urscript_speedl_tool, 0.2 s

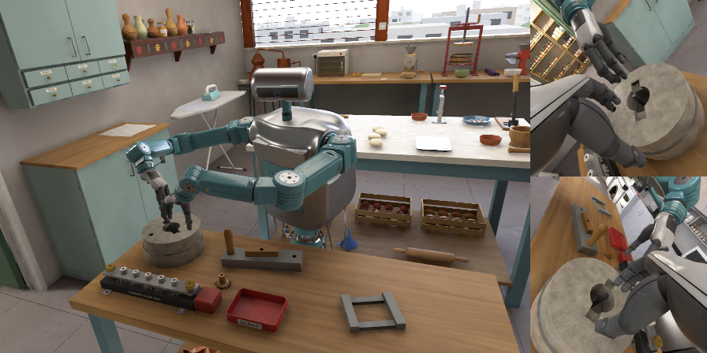R -411 587 1138, 7 99 -11, 61 -13 -78, 59, tips 15 8 125, 21 83 126, 4 83 126. L -334 592 1026, -9 99 6, 82 10 -56, 83, tips 15 2 125, 21 -96 125, 4 -96 125. Base. Camera 756, -3 40 92, 100 7 0

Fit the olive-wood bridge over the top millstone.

speedl(in_tool([0.106, 0.193, -0.003, 0.07, -0.03, 0.41]), a=5) # right
rq_move(129) # right
set_thumb([0.000, 0.022, 0.000]) # right
set_index([0.000, -0.006, 0.000]) # right
set_middle([0.000, 0.000, 0.000]) # right
speedl(in_tool([-0.127, 0.107, -0.101, -0.15, -0.04, -0.66]), a=5) # left
rq_move(33) # left
set_thumb([0.000, 0.000, 0.000]) # left
set_index([0.000, 0.000, 0.000]) # left
set_middle([0.000, 0.000, 0.000]) # left
set_base([0.000, 0.000, 0.00])
